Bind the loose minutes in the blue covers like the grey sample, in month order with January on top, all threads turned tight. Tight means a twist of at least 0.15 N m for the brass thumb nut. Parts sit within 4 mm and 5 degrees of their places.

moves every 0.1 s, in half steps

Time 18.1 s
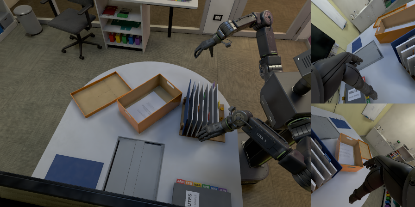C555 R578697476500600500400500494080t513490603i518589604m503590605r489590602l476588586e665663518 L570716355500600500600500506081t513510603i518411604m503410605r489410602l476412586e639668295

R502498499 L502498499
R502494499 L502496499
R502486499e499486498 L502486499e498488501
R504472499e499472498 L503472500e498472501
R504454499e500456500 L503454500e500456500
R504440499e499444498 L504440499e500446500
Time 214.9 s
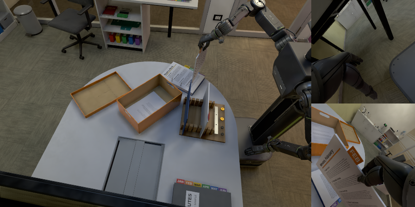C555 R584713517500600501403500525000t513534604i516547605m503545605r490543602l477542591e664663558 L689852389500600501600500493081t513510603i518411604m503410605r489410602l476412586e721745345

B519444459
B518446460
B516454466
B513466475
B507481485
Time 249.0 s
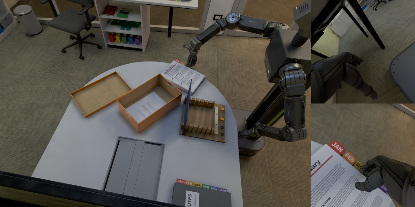C555 R571773538465579450545561565028t512518605i518559605m503560605r490560602l477562591e641692565 L677852416500600500598500481081t513510603i518411604m503410605r489410602l476412586e702745372

R509432508486500508500e525462539
R506422505483500511500i500501500e530460545
R506428505483498511500e528462539
R504450505e520476525
hold
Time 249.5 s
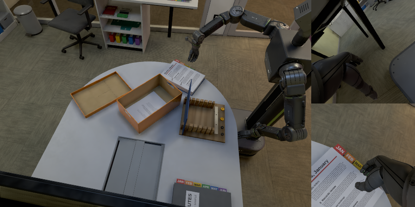C555 R572761539460572443541570559028t512518605i518559605m503560605r490560602l477562591e645685572 L677852416500600500598500481081t513510603i518411604m503410605r489410602l476412586e702745372

R503488500
R502496499498500501500
hold
hold
R502498499506494501500t500504500i500497500m500497500r500497500l500497500
R502496499511484501500t500507500i500495500m500495500r500495500l500495500
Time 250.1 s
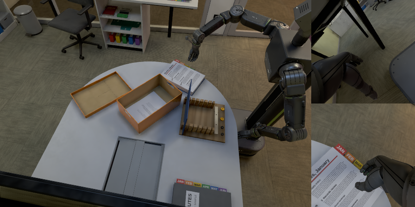C555 R572760539460571442540570559027t512519605i518559605m503559605r490559602l477561591e646685573 L677852416500600500598500481081t513510603i518411604m503410605r489410602l476412586e702745372

R502496496518474504500i500495500m500495500r500495500l500495500
R501494492522466506500t500506500i500494500m500495500r500495500l500495500
R500492490525460506500t500502500i500499500m500499500r500496500l500495500
R497490487528458506500t501509497i500495498m500498499r500497500
R496488485526456505500t500502500i500498500m500498500l500499500
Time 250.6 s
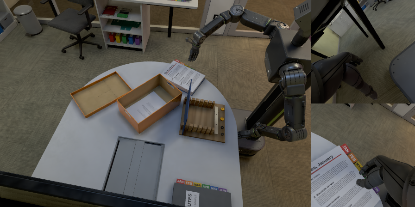C555 R572759537470578445523562575012t513528604i518552605m503553605r490552602l477553591e644683570 L677852416500600500598500481081t513510603i518411604m503410605r489410602l476412586e702745372

R495486481526456505500t501505499i500497500
R494484479526456505500t501509497i500495499m500498499
R492482476525456506500t500498500i500501500m500499500
R489478473524456504500l500499500e483480468
R488476469524456504500t499493502i500503501e484478467
